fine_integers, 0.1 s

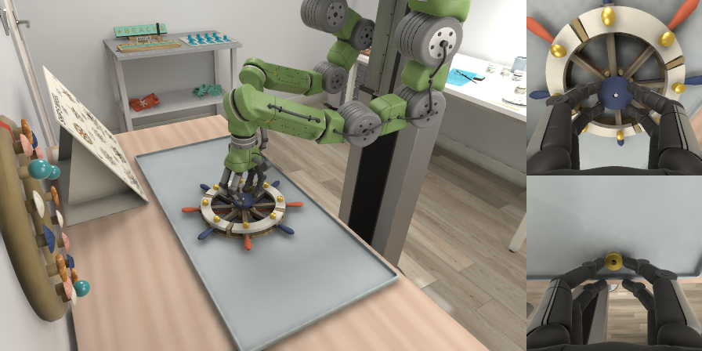R 331 -195 30, 0 0 -100, 0 -100 0, 24, tips 19 -20 147, 18 20 147, -18 19 147, -18 -20 147. L 510 80 59, 0 0 -100, 97 26 0, 33, tips 19 25 146, 18 -25 146, -18 -22 146, -18 26 146. Base. Camera 877 795 630, -43 -73 -54, -87 50 3
33112,-19483,2998,-31405,33,13,2376,1876,-1985,14671,1842,1991,14686,-1842,1930,14667,-1842,-1957,14663,51038,7964,5911,19135,24876,2,3333,1907,2460,14568,1842,-2472,14606,-1842,-2245,14574,-1842,2564,14610,0,0,0

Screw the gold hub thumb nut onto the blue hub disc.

33065,-19478,2894,-31412,31,4,2372,1876,-1981,14675,1842,2009,14694,-1842,1921,14676,-1842,-1945,14669,51004,8043,5035,19139,24872,11,1802,1798,1573,14272,1842,-904,14041,-1842,-890,14099,-1842,984,14106,-2,8,1
